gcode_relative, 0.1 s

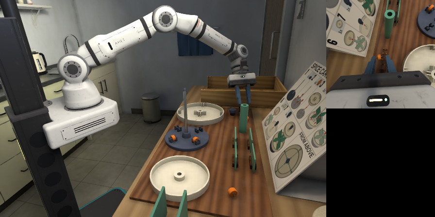R 574 -460 93, -39 -41 -83, -70 71 -2, 29. Base. Camera -226 -860 428, 60 71 -38, 74 -67 -8

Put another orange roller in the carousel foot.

G91 G1 X-0.7 Y-1.9 Z-3.0 A-0.3 B0.9 C0.8 S28.5
